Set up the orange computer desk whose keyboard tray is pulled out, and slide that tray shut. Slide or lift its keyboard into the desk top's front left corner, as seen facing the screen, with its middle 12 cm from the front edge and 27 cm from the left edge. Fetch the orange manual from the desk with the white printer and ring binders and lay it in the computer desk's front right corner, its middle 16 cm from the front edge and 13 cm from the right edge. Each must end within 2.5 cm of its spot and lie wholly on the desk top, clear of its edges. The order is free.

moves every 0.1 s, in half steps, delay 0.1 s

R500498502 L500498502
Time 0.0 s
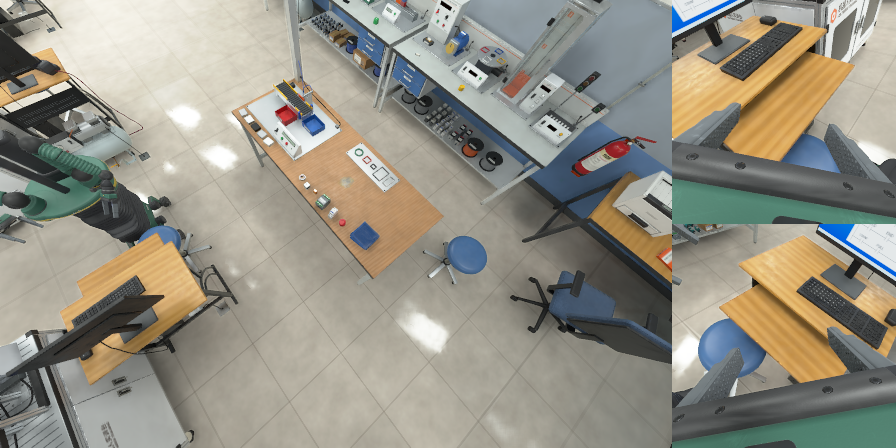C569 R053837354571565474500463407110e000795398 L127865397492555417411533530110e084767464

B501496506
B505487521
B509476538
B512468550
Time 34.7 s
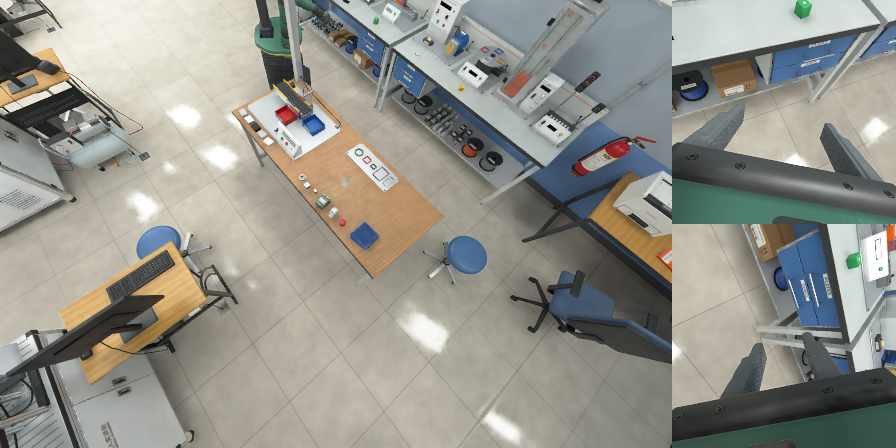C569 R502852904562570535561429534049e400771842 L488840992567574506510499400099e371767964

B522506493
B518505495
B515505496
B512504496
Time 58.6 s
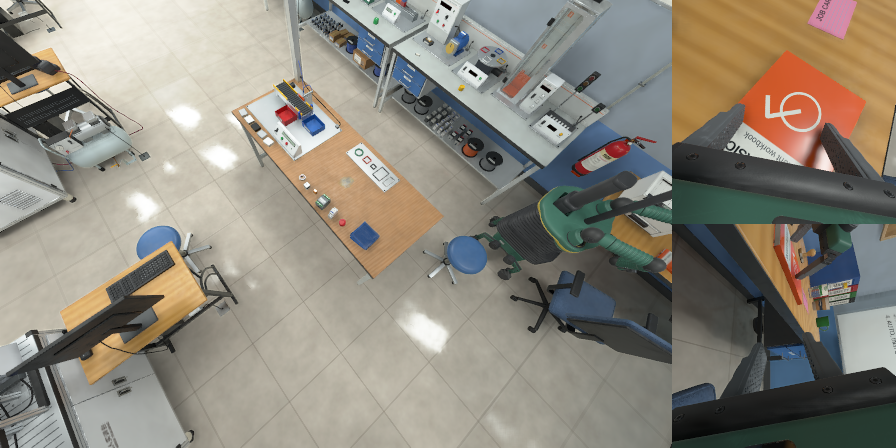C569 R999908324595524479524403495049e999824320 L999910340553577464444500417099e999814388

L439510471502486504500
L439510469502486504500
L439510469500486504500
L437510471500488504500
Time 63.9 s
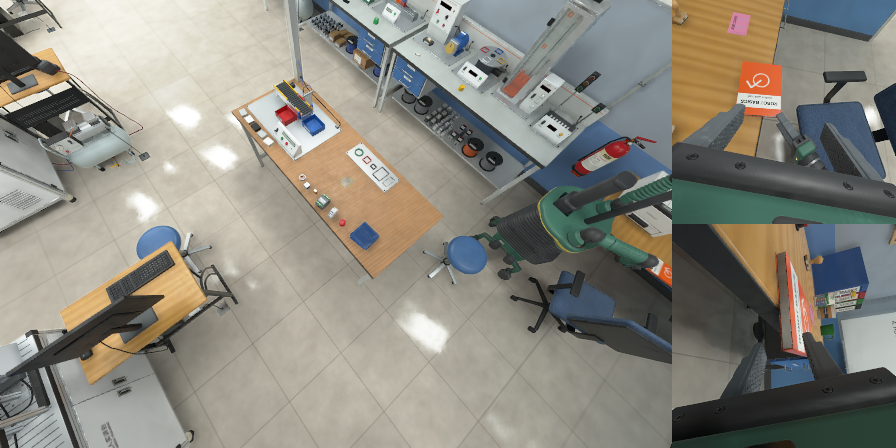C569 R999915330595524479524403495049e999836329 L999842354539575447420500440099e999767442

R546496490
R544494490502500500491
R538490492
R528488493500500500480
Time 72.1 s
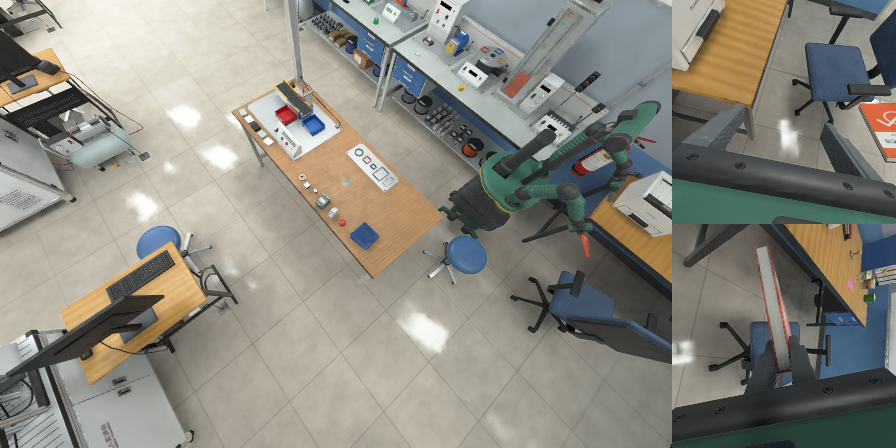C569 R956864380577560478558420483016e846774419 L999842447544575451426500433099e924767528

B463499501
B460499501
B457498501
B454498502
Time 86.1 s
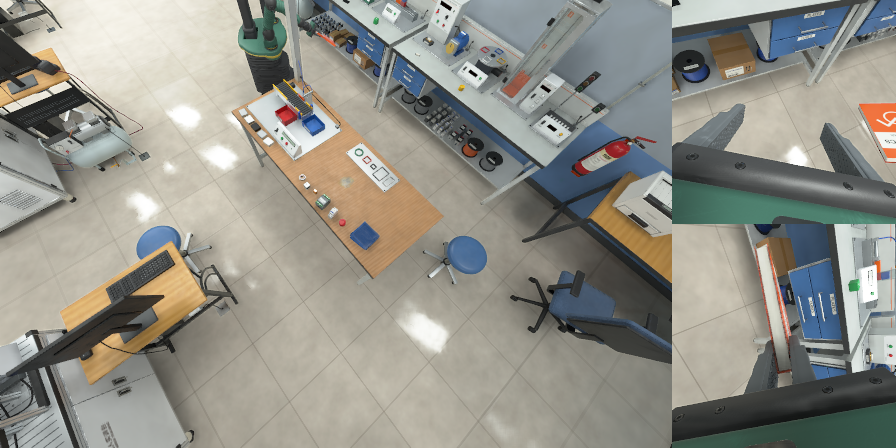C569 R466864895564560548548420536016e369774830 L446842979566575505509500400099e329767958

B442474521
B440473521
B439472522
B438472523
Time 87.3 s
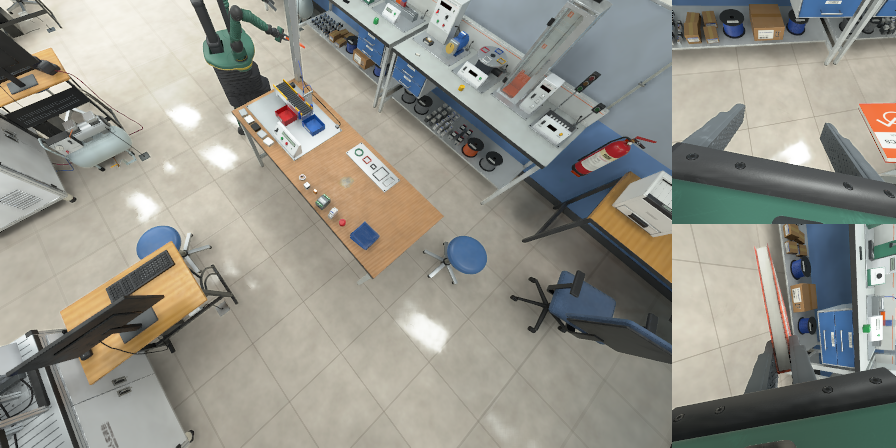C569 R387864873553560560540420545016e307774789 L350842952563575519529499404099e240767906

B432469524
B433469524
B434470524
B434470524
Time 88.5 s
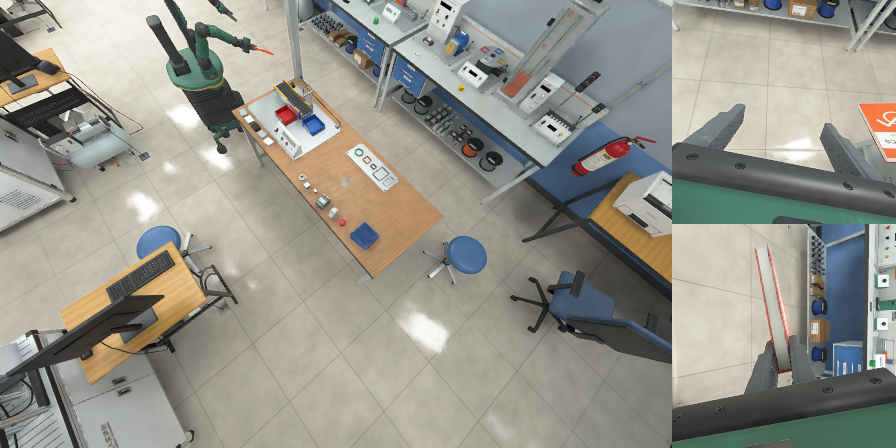C569 R313864833538560570529420553016e253774734 L260842902557575532550500413099e162767833

B445475520
B447477519
B450478518
B452478517
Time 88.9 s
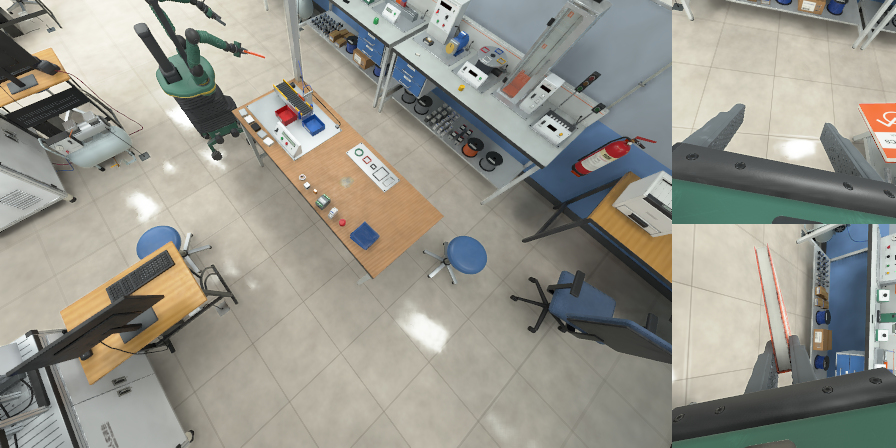C569 R294864819533560573525420554016e240774717 L236842884555575536555500417099e143767809

B454479517
B457481516
B459482515
B462483514
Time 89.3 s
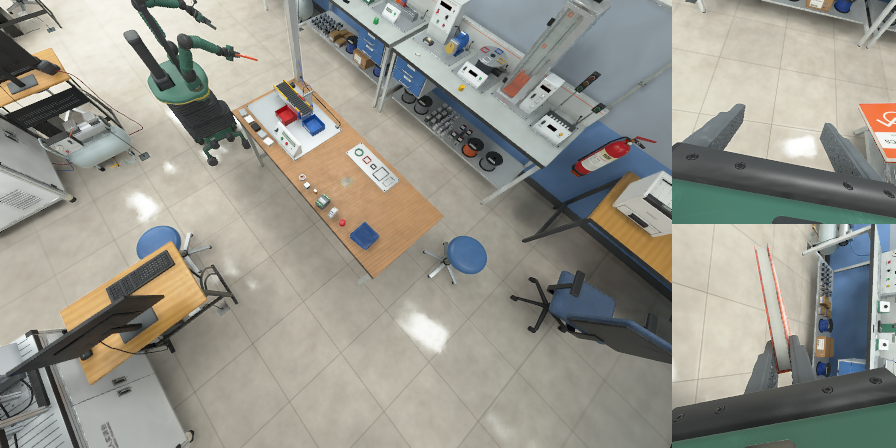C569 R278864806530560574522420556016e230774701 L217841868553575539559500420099e128767789

B465485513
B468486511
B470487510
B473488510
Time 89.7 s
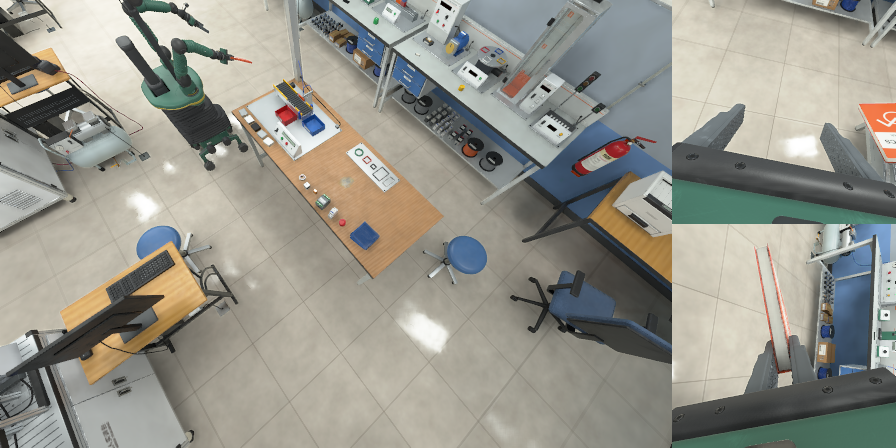C569 R267864796527560575520420557016e223774689 L204842855552575541563500422099e118767772

B476490509
B480491507
B483493506
B486494505
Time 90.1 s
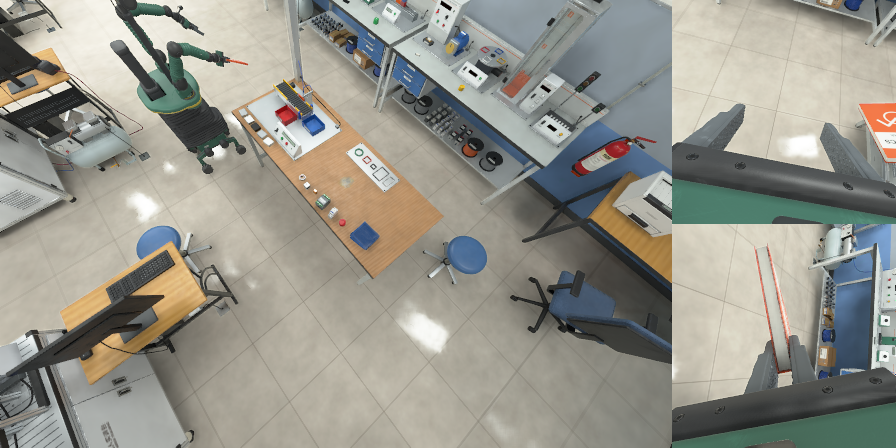C569 R260864789525560576519420557016e218774681 L195841847550575542565500424099e111767761

B489495504
B493497503
B496498502
hold
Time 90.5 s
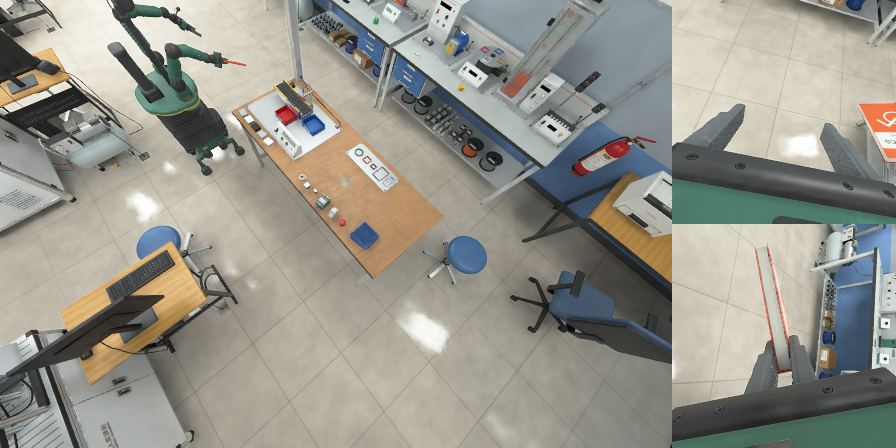C569 R256864785523560577518420557016e216774677 L190841842550575543566500425099e108767756

hold
hold
hold
hold
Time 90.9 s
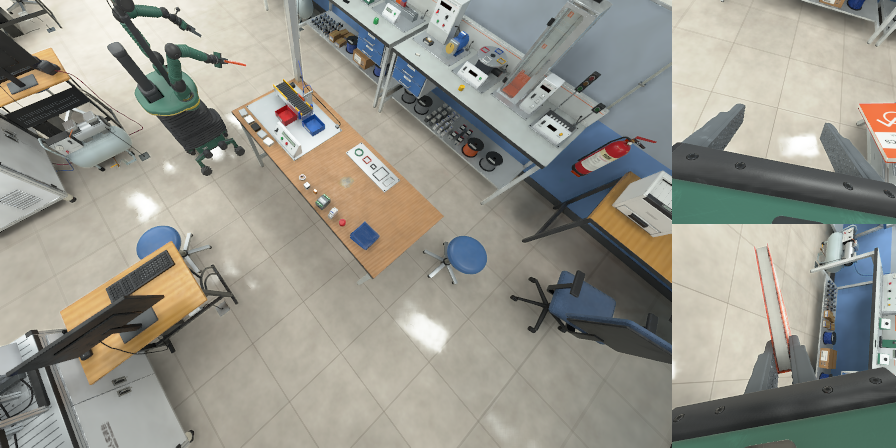C569 R256864785523560576518420557016e216774676 L190842842550575543566500425099e108767755

B499500500
B496499500
B492497499
B489496499
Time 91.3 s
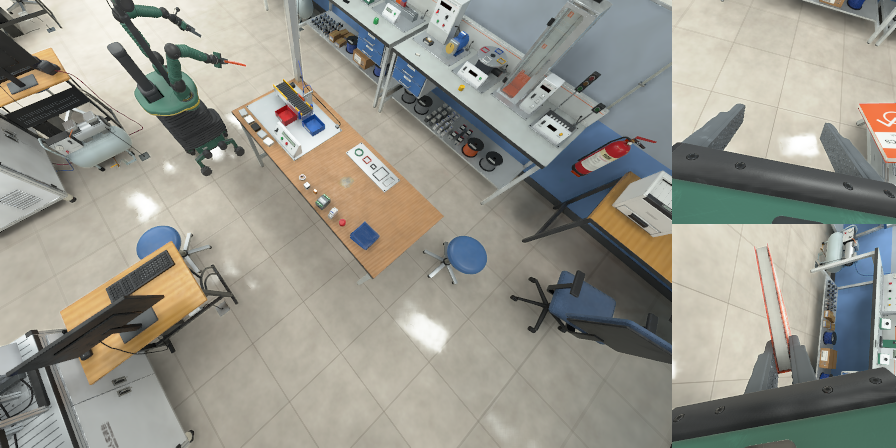C569 R255864784523560576518420558016e216774676 L190842841550575543566500425099e107767755

B486495498
B483494498
B480493498
B476493497
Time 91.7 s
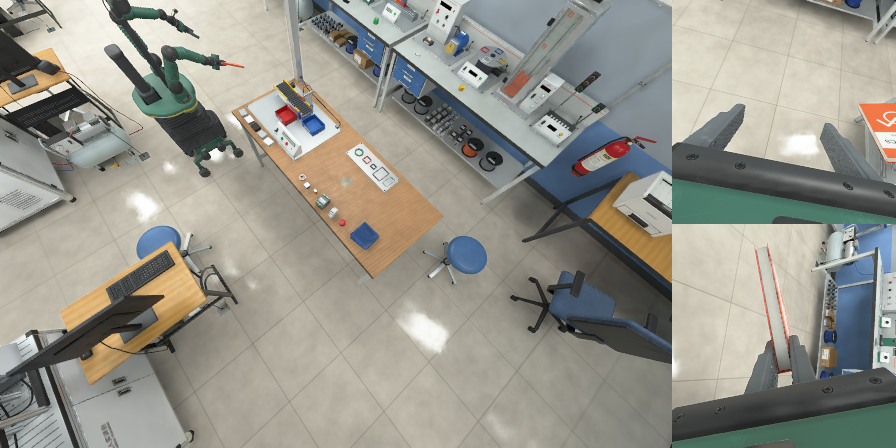C569 R252864777524560576518420557016e212774670 L187842835550575543565500424099e104767749

R498494496 B473492497
B470490497
B467489496
B464488496
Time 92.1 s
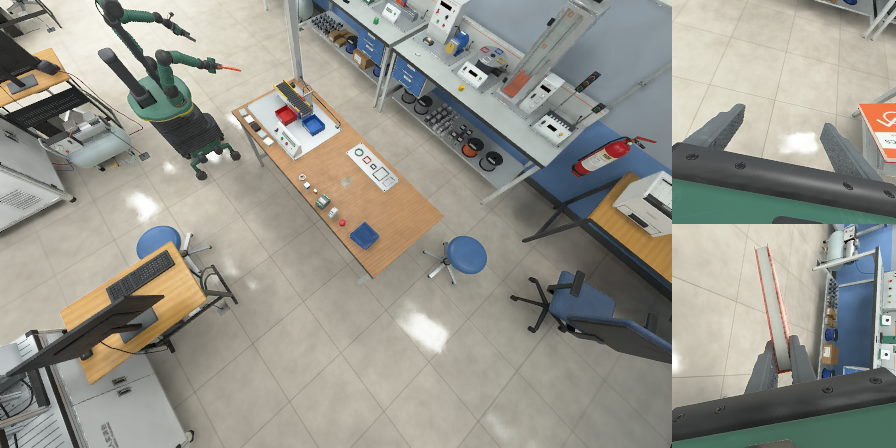C569 R246864765525560576519420557016e205774658 L181842823550575542565500424099e098767739

B462487496
B459486495
B456486495
B454485495
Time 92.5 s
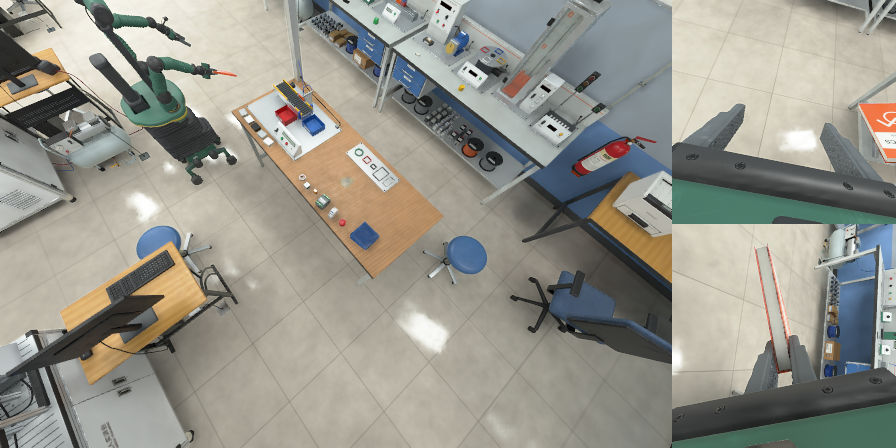C569 R238864750526560576519420557016e196774642 L174842808551575542564500423099e089767724

B451484495
B449483494
B447483494
B445482494
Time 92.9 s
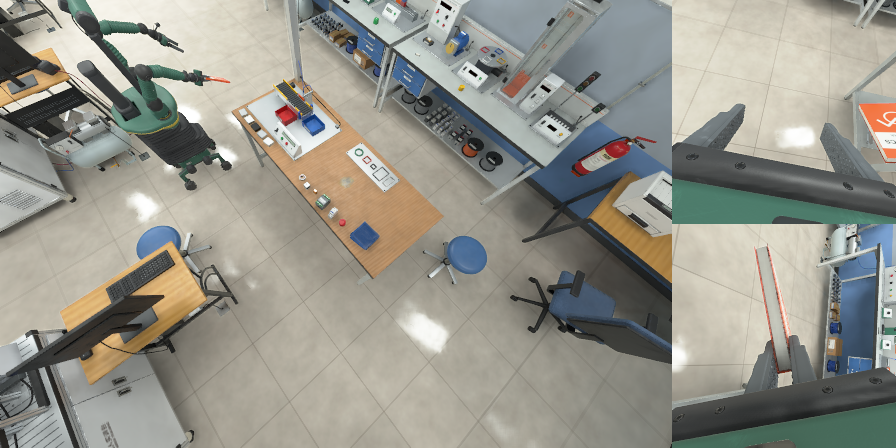C569 R226864725527560575520420557016e183774621 L162842785552575541562500422099e078767705

B442481494
B440480493
B439480493
B438480493
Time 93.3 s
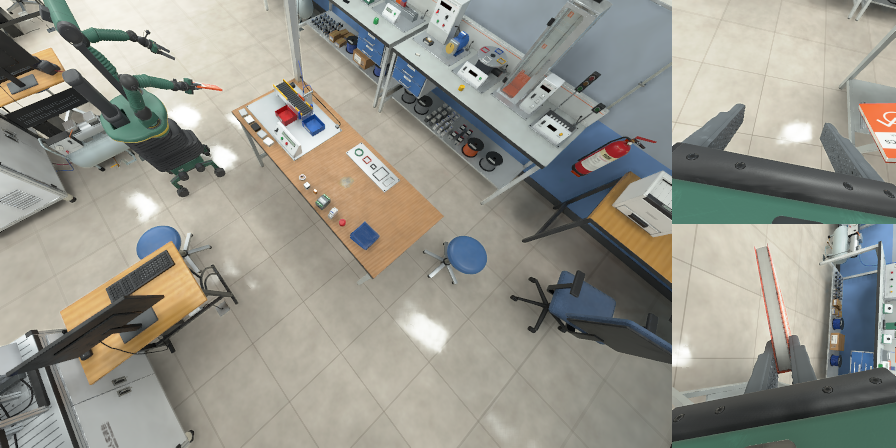C569 R212864700529560575522420556016e167774597 L150842761553575540561500420099e064767683

B436479493
B434478493
B433478492
B432478492
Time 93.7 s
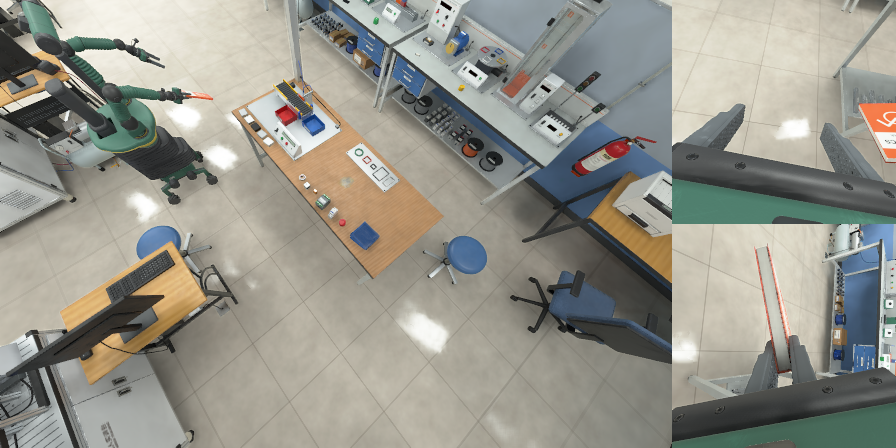C569 R196864672530560574523420556016e149774571 L135842735553575539559500419099e047767659

B432478492
B431478492
B430477492
B430477493
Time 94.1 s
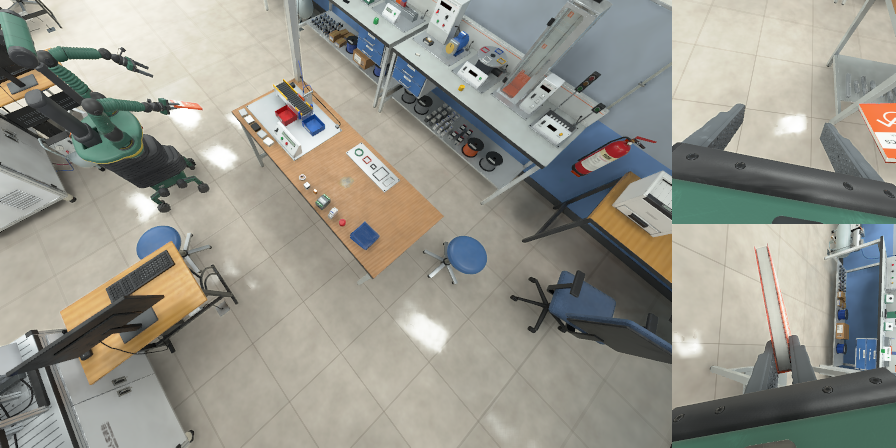C569 R178864643532560573524420555016e128774543 L119842707554575537557500418099e029767634

B430477493
B429477492
B429477492
B430477492
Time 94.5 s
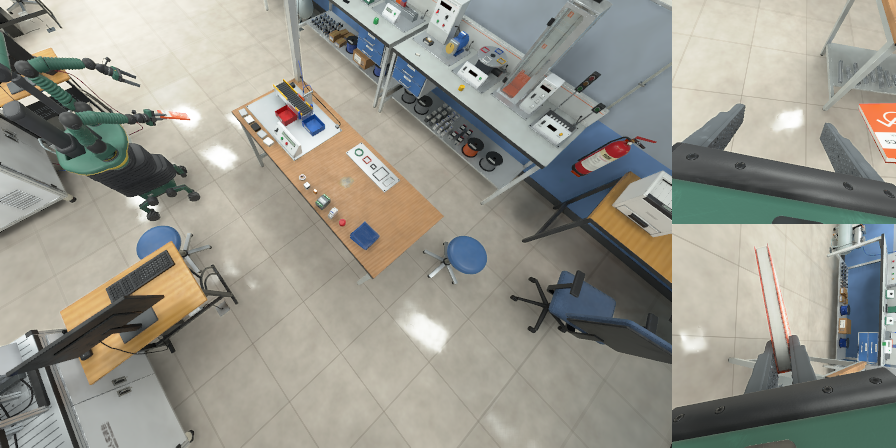C569 R161864617534560573525420554016e107774515 L104842682555575536555500417099e010767608

B431477492
B431477492
B431478492
B432478493
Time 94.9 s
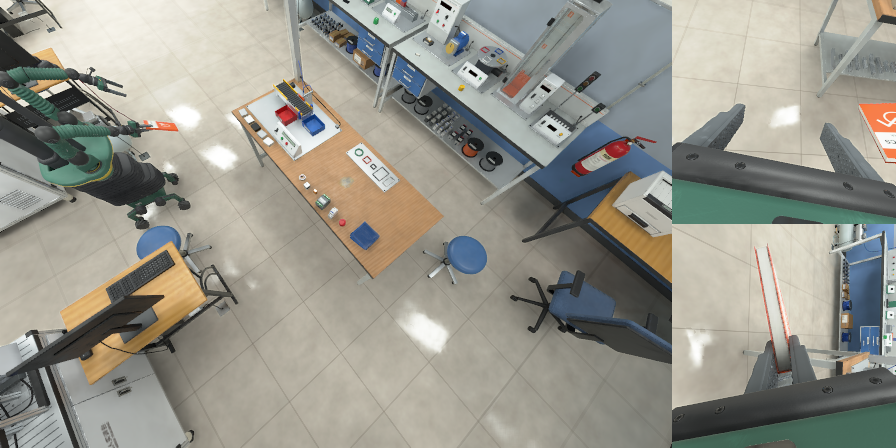C569 R139864585536560572527420554016e085774487 L084842652556575535553500415099e000767583

B433478493
B434479492
B436479492
B437479493
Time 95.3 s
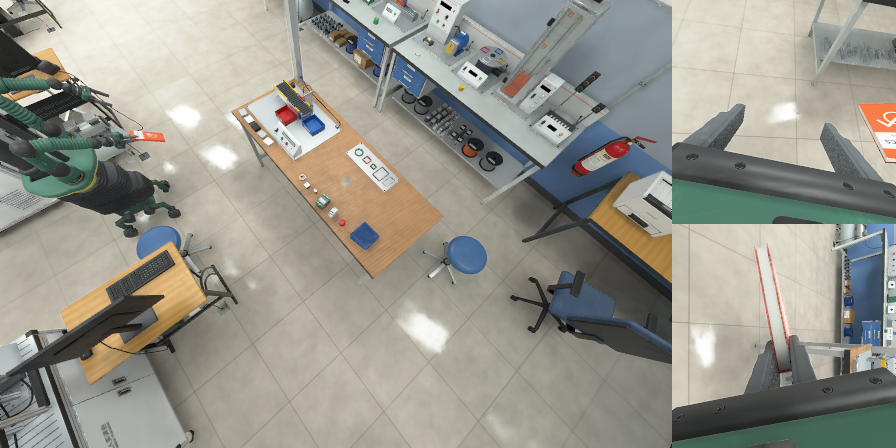C569 R120864558537560571528420553016e063774462 L066842626557575533551500414099e000767559

B438480494
B440481494
B443481493
B444482493
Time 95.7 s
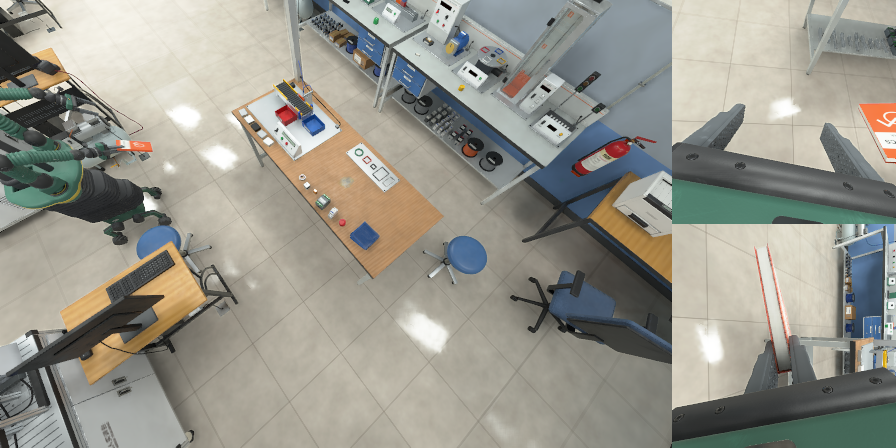C569 R102864534539560570529420552016e043774438 L049841603558575532549500413099e000767538

B446482494
B448483495
B451484495
B453485494
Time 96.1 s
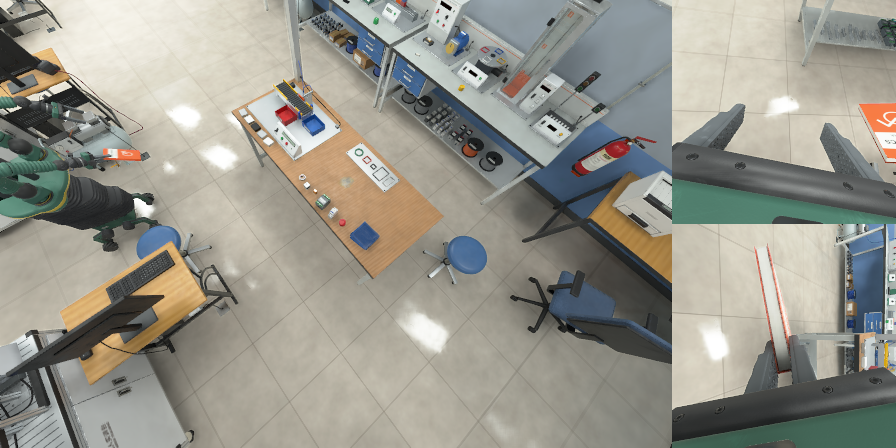C569 R085864513540560569530420552016e024774418 L034841583558575531547500412099e000767519

B456485495
B458486495
B461487496
B464488496
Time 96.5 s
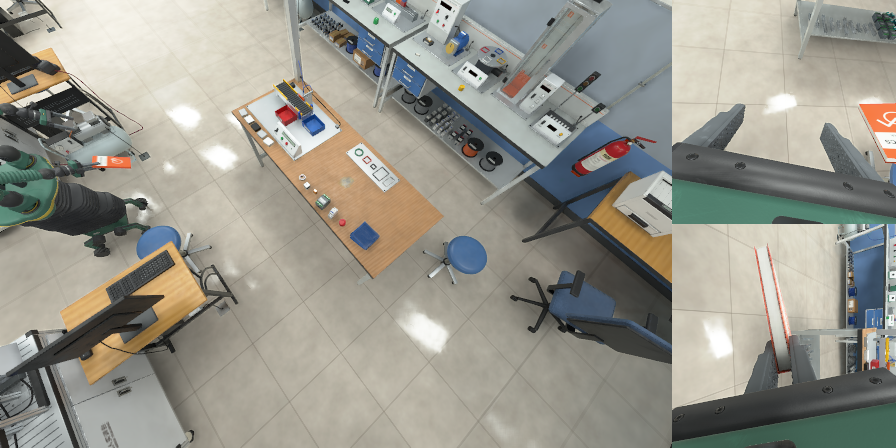C569 R072864496541560569531420551016e009774402 L022842567559575530546500411099e000767504

B467489496
B470490496
B473491497
B476492498
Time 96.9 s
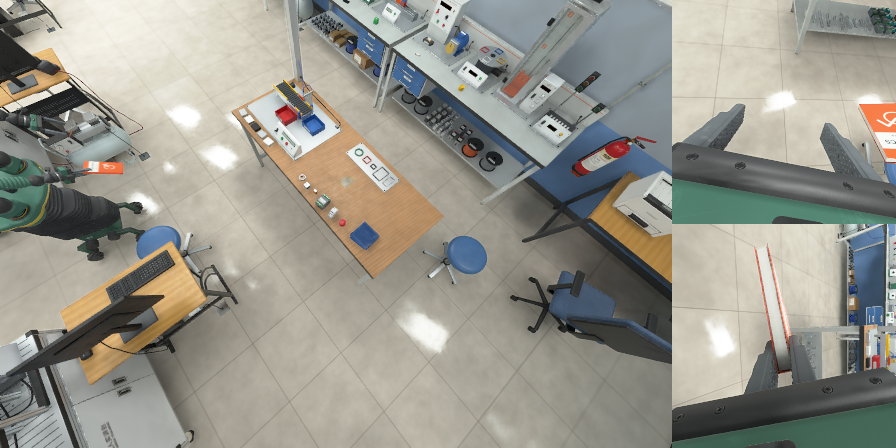C569 R062864483542560568532420551016e000774390 L012841555559575529545500411099e000767493

B479493498
B482494498
B485495498
B488496498
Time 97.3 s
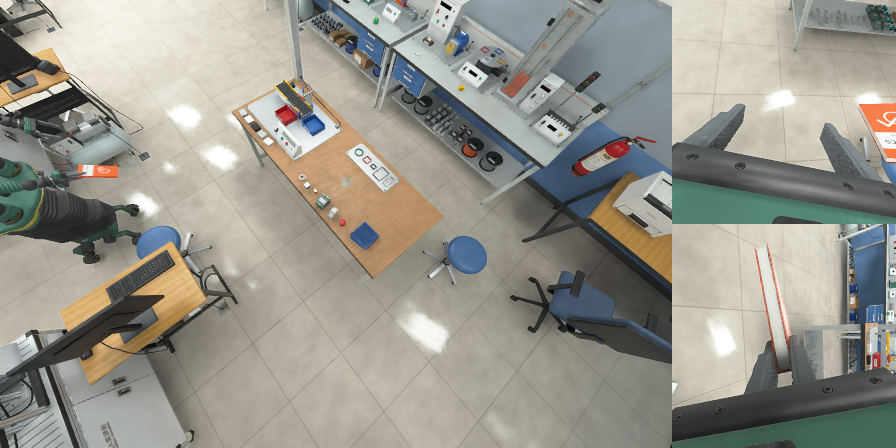C569 R055864476542560568532420551016e000774382 L006841548559575529544500410099e000767486

B492498499
B495499500
hold
hold
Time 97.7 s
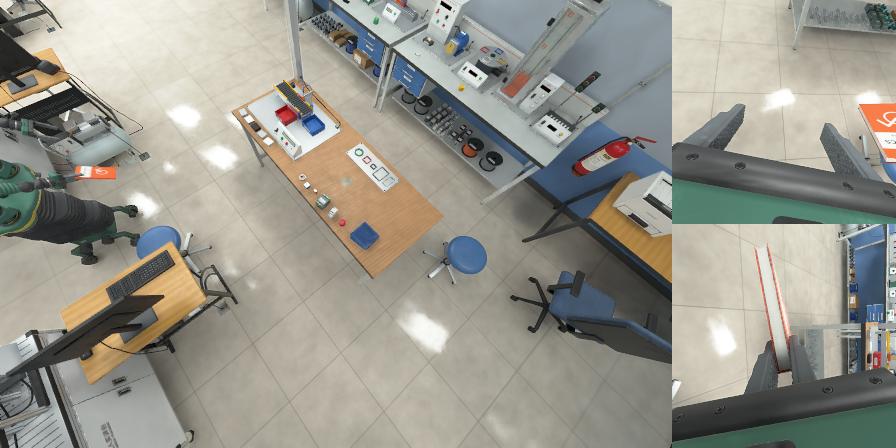C569 R053864473542560568532420551016e000774379 L004842545559575529544500410099e000767483

hold
hold
hold
hold
B501499496
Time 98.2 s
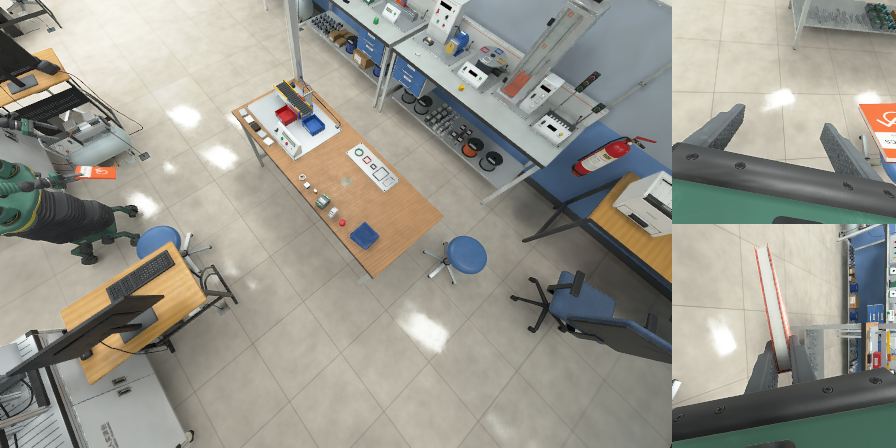C569 R053864473542560568532420551016e000774379 L004842546559575529544500410099e000767483

B502497488
B503495480
B505493474
B507491467
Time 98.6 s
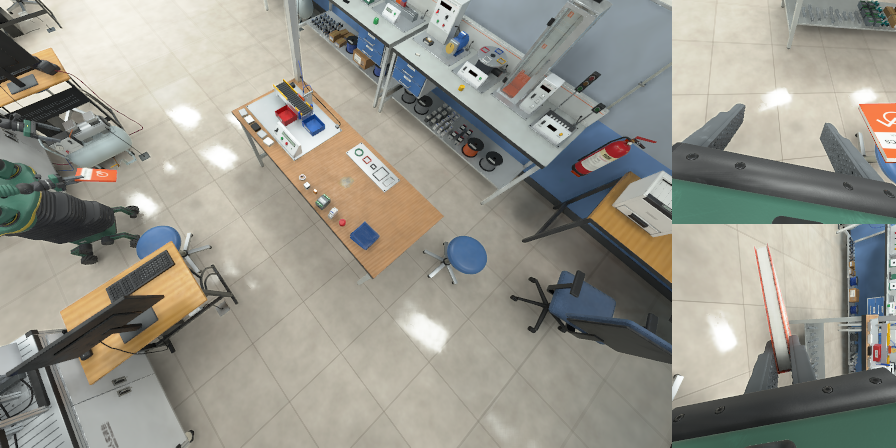C569 R056864467546560566534420549016e000774376 L010842541561575526540499408099e000767483

B508489459
B508487453
B509486447
B510484441
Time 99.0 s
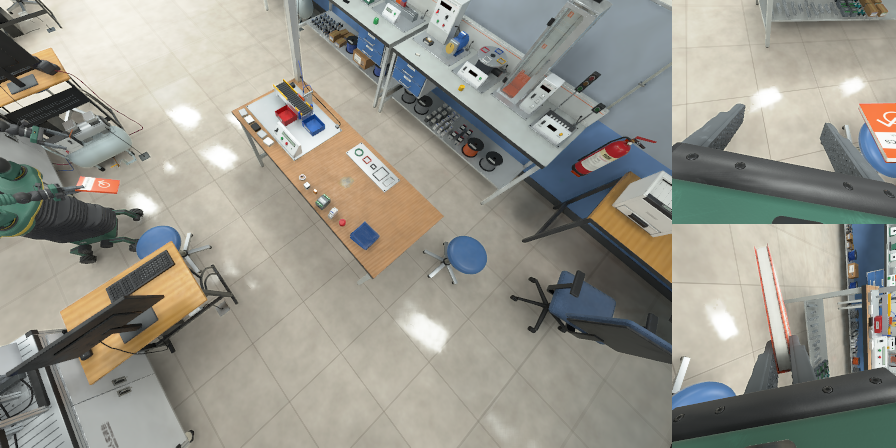C569 R065864445554560559541420544016e000774365 L030842525563575518527500404099e000767482

B511483436
B512482432
B513481428
B513479425
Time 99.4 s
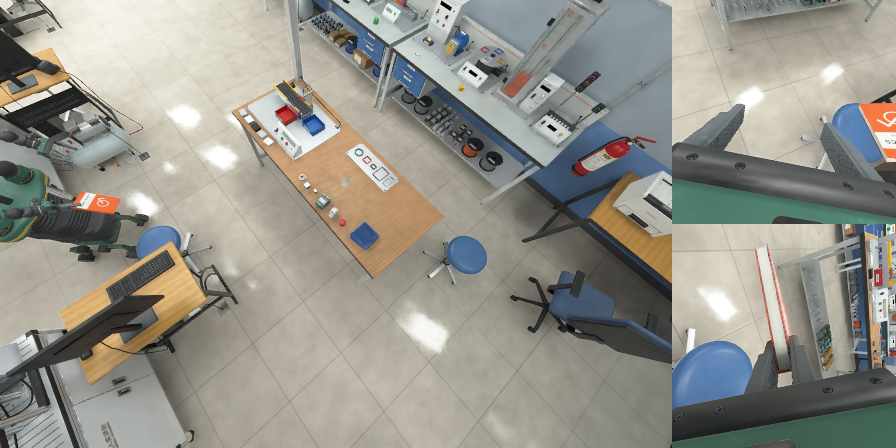C569 R073864410565560547549420535016e000774349 L055842495566575504507500400099e000767476

B513479423
B514479421
B514478419
B514478419
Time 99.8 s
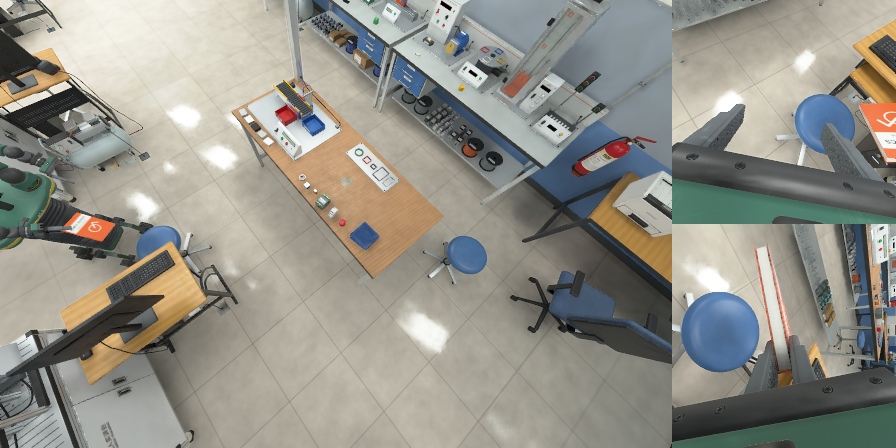C569 R073864367574560530556420522016e000774332 L075842454565575489483500401099e000767465

B514478420
B514478420
B513479422
B513480425
